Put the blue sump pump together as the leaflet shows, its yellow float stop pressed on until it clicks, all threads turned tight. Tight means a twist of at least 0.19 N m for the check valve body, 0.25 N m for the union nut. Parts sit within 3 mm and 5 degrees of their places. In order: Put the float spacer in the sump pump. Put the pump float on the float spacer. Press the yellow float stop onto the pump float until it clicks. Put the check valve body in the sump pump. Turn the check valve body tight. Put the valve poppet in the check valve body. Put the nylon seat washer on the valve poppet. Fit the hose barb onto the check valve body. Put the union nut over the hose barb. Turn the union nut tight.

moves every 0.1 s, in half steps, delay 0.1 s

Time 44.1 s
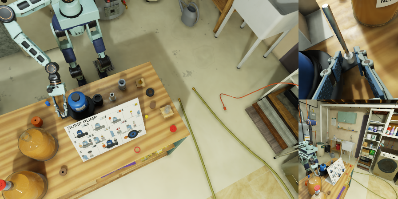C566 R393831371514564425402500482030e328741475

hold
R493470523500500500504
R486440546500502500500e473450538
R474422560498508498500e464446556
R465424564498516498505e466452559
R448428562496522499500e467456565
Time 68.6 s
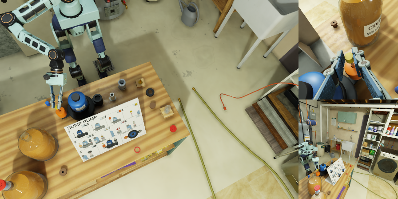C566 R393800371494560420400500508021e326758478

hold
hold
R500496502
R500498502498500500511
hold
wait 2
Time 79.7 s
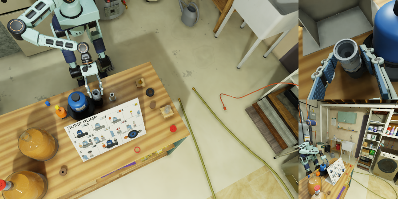C566 R445814398524564427405500469057e343751461

R500500498515500504500
R500498498525500508500
R502498498532500510500
R501496496532500510500
R501496496532500510500
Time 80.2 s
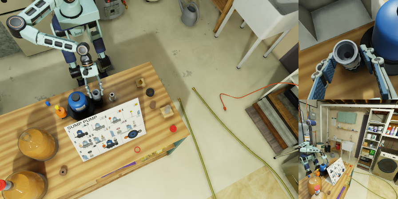C566 R444814398519578440405500469057e346743458

R500496498532500510500e534472483
R502496498532500510500
R500496498532500510500
R502496498532500512500
R502496498532500512500
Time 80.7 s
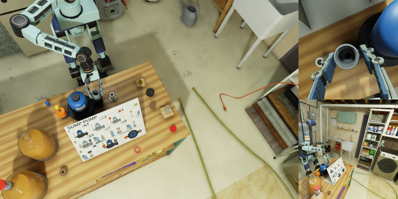C566 R445813397512593466405501469057e355735454

R502496498530500510500
R500496498530500510500e546508481
R500496498530500510500
R502498498530500510500
R502498500519500507500
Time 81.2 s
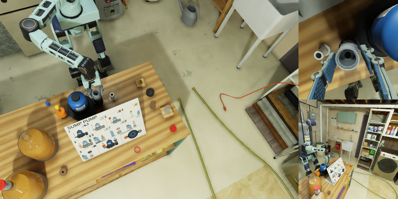C566 R445811396503600495405501469057e368735448

hold
R498500500
hold
hold
hold
R500500500500500500496
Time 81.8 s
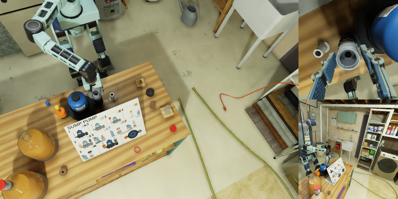C566 R445811396500600501405500469057e373736447

hold
hold
hold
R500500498500480500504
R500500498498444500500
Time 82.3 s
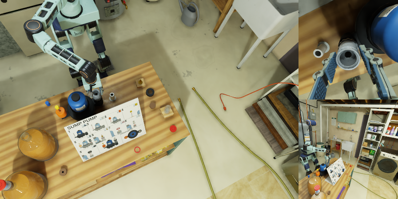C566 R445811396500600501405500467053e373736447

R500500500498420498500e498508498
R498500500500414498500
R498502500500414500500
R500500500500414500500e498510500
R502498502500432500500
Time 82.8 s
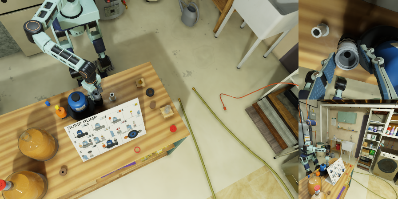C566 R445811396500600500453500412057e373737447

R500500500500468500500
R500500500500492500500
hold
R500500500500500500488
hold
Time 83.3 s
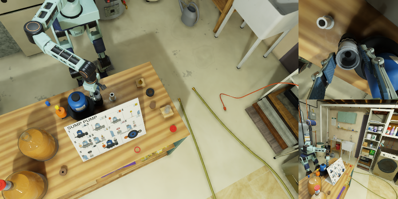C566 R445811396500600500474500403057e373738447

hold
hold
R500500498500526500500
R500500498500570500497
R500500498500600500500e502492500
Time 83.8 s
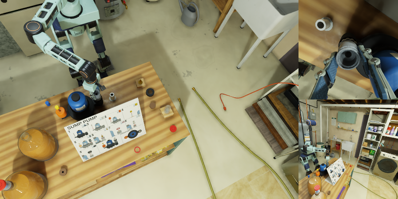C566 R445811396500600500461501408047e373738447

R500500498500610500500
R500500498500612500500e500496500
R500500498500612502500
R500500498500612502500
R500500498500612500500e502492500
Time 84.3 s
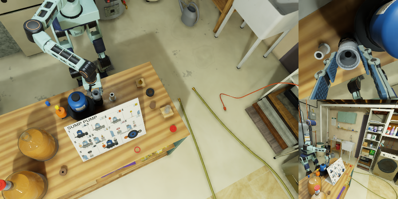C566 R445811396500600500401500486047e373736447

R500500498500612500500
R500500498500612502500e502490502
R498500498500612502500
R498500498500610502500e500492502
R498500498500610502500
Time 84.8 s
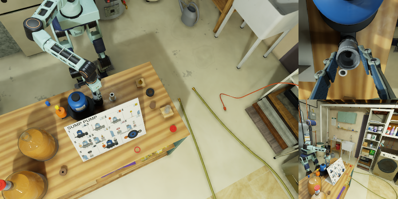C566 R445811396501600500439500579047e374733447

R498500498500612502500
R498500498500588502500
R498500498502540500500e500500500
R498500498502510500500
hold
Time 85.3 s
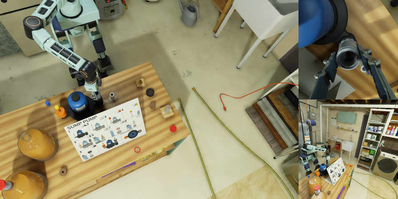C566 R445812396501600500505500600047e374730447

hold
R498500500500500500509
hold
hold
hold
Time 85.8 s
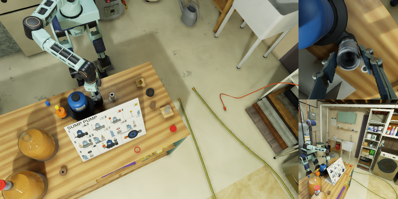C566 R445812396501600500506500600057e374731447

R502500500500474500500
R502500500500430500500
R500500500500402500500e500514498
R500500500498394500500
R498500500498390500500
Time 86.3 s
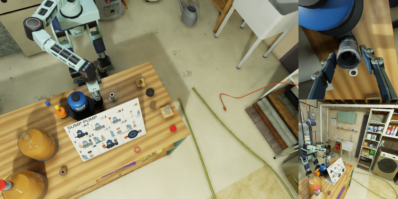C566 R445812396501600501453500589056e374732447

R500500500500390500500e500512498
R500500500500392500500
R500500500500392498500
R500500500500392498500e494512501
R500500500498392500500
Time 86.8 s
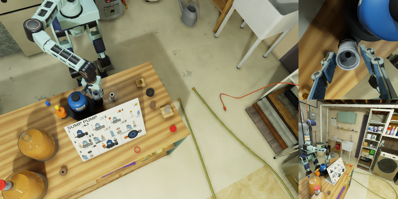C566 R445811396501600501400501505056e373734447

R500500500498392500500e500514498
R500500500500390500500
R500502500500392500500
R500500500500392498500
R500500500500392498500e496510501
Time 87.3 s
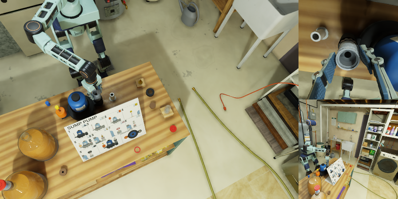C566 R445812396500600500443500418056e373737447

R500500500500390500500
R500500500498390500500
R500500500498392498500e500508498
R500500498500392500500
R500500500500390500500
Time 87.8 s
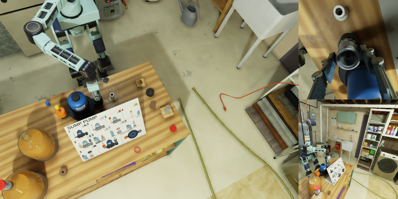C566 R445812396501600500541500409056e373739447

R500500502500392500500e498508500
R498500500500392500500
R500500498500392500500
R502500500500390500500e502504500
R500500500500392498500
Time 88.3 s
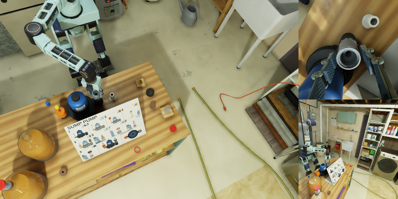C566 R445811396500600500599500488056e373740446

R500500500500390498500e496510501
R500500500498416500500
R502502500500460500500
R500500500
hold
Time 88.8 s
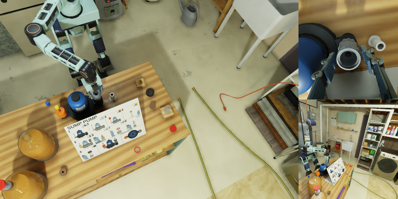C566 R445812396501600500584499555056e373741446

R500500500500502500489
R500500500
hold
hold
hold
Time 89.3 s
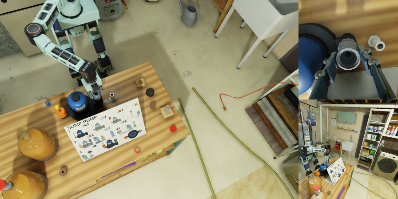C566 R445812396501600501584499554047e373741446

hold
R498500500500524502497
R498500500500568502500
R498500500500598502500e500500500
R498500500500610502500
R498500500500608502500
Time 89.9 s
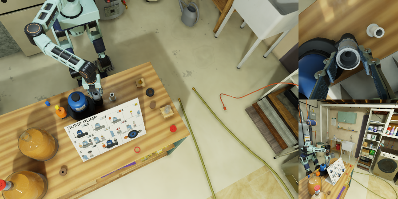C566 R445812396501600501600499504047e373741446

R500500500500610502500e504492499
R500500500500610502500
R500500500500608502500e502498500
R500500500500608502500
R500500500502608500500
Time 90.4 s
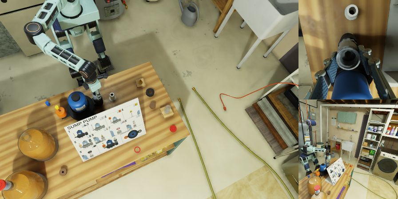C566 R445812396501600500555500417047e373740447

R500500500502610500500e500498500
R500500500502608502500
R500500500502610502500
R500500498500608502500e504494499
R500500498500610500500
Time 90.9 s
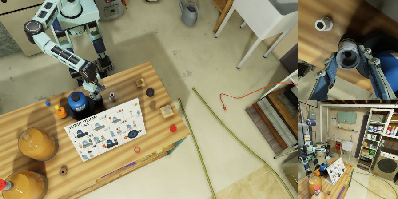C566 R445812396500600500457500410047e373738447

R500500498500610500500
R500500498500608500500e502494500
R500500498502608500500
R500500498500608500500
R500500498500608502500e504494499
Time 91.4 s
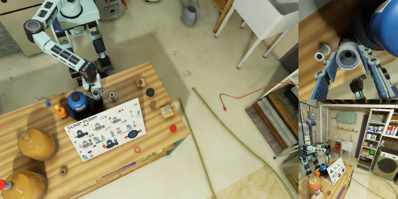C566 R445812396501600501400501490047e373736447

R500500498500610502500
R500500498500610500500
R498500498500608500500e502490500
R498500498500608502500
R498500498500610502500e506490499
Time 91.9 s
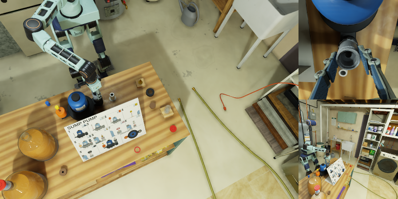C566 R445812396501600500440500580047e373733447

R498500498500608502500
R498500498502586500500
R498500498502540500500
R498500498500510502500
hold
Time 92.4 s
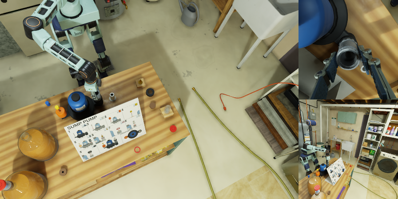C566 R445812396501600500505500600047e374731447

hold
R498500500500500500509
hold
R500500500
hold
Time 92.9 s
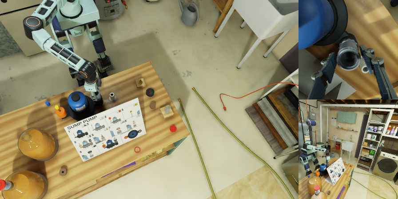C566 R445812396500600500506500600057e374731447

R500500500500474500500
R500500500500430500500e498514498
R500500500500400500500
R500500500500392500500
R500500500500392498500e498512498
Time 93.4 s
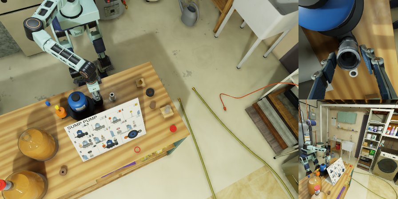C566 R445812396500600500453500588057e374732447

R500500500500392498500
R500500500498392500500e500512498
R500500500498390500500
R500500500500390500500
R500500500500392498500e500510498
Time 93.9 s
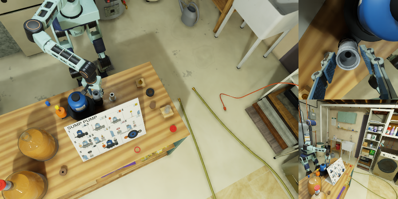C566 R445812396500600500400500505057e373735447

R502500500500392498500
R500500500498392500500e496510501
R500500500498392500500
R500500500500392500500
R500500500500392500500e498510500
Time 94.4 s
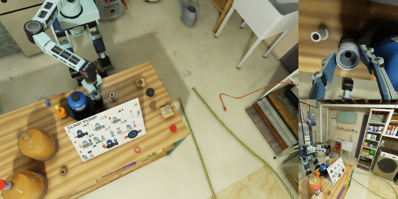C566 R445812396500600500444500417057e373737447

R500500500500392500500
R498500500500392498500
R500500500500390498500e496508501
R500500500500390500500
R500502500500392500500
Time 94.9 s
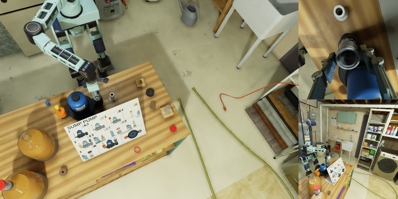C566 R445812396501600500542500409057e372739447

R500500500500392500500e500508500
R500500500500390500500
R500500500498392498500
R500500500498392498500e496504501
R498500500500390500500
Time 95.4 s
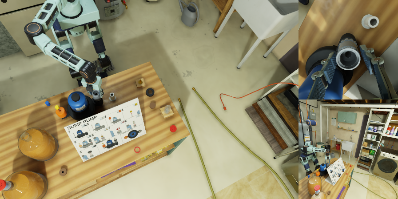C566 R445812396501600500599499488057e373740446

R502500500500390500500
R502500500500416500500e502504500
R500500500500460500500
hold
hold
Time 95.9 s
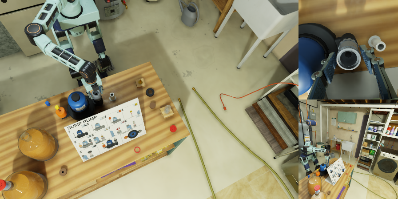C566 R445812396501600500584499555057e373741446

R500500500500502500489
hold
R500500500500500500500
R498500500500500500497
R498500500500524500500
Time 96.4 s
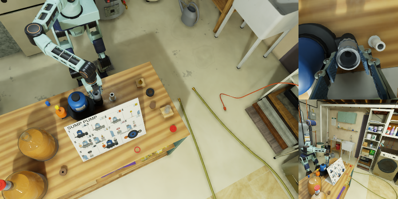C566 R445812396501600500584499554047e373741446

R498500500500568500500
R498500500500598502500e500500500
R498500500500608502500
R500500500500610500500
R500500500500610500500e500498500
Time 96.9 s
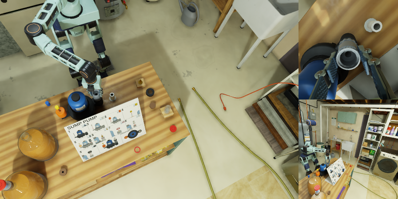C566 R445812396500600500599500484047e373741446

R500500500502610500500
R500500500502608500500
R500500500500608502500e502498500
R500500500500608502500
R500500500502610500500
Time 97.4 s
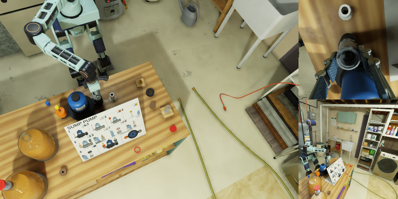C566 R445812396500600500537500407047e373740447

R500500500502610500500
R500500498502608502500e506494499
R500500498502608502500
R500500498500610500500e500498500
R500500498500610500500
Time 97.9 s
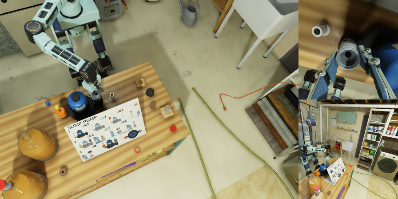C566 R445812396500600500439500420047e373738447

R500500498500608500500
R500500498500608500500e500496500
R500500498500610500500
R500500498500610502500
R500500498500608502500e500492502
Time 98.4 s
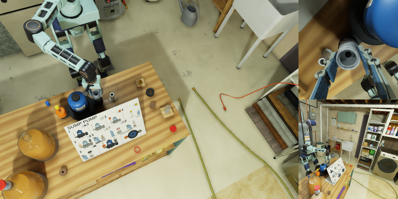C566 R445812396501600500401501511047e373736447

R500500498500608500500
R498500498500610500500
R498500498500610502500e500490502
R498500498500610502500
R498500498502608502500
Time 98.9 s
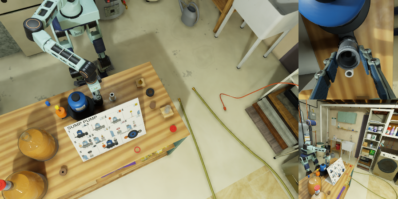C566 R445812396501600500458500591047e373733447

R498500498502584500500e502496500
R498500498500542500500
hold
hold
R498500500500498502510
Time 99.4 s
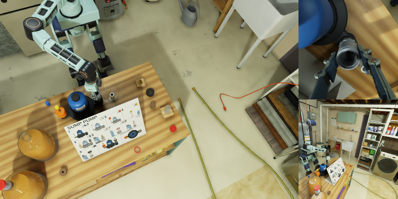C566 R445812396501600500506500600047e374732447

hold
R500500500500500500500
hold
R500500500500492500500
R500500500500454500500
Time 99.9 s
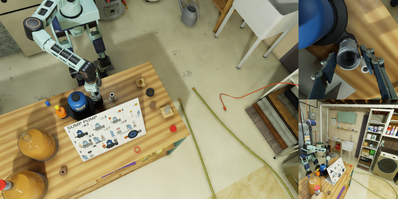C566 R445812396500600500505500600057e374732447

R500500500500414500500
R500500500500394500500e500514498
R500500500500390498500
R500500500500392498500
R500500500498392500500e496510501
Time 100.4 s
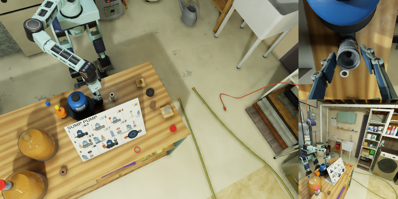C566 R445812396501600501428500570057e374734447

R500500500498392500500
R500500500500392500500
R500500500500390498500e500510498
R502500500500390498500
R500500500498392500500
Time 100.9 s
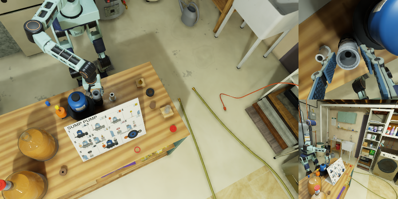C566 R445812396501600501403501475057e373736447

R500500500498392500500e496512501
R500500500500392500500
R498502500500392500500
R500500500500392498500
R500500500500392498500e496510501
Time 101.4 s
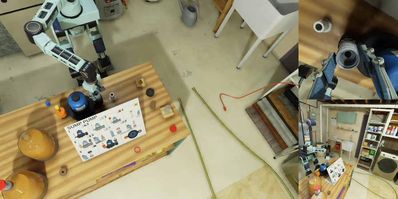C566 R445812396500600500472500404057e373738447

R500500500500392500500
R500502500500392500500
R500500500500392500500e500508500
R500500500500392500500
R500500500498390498500
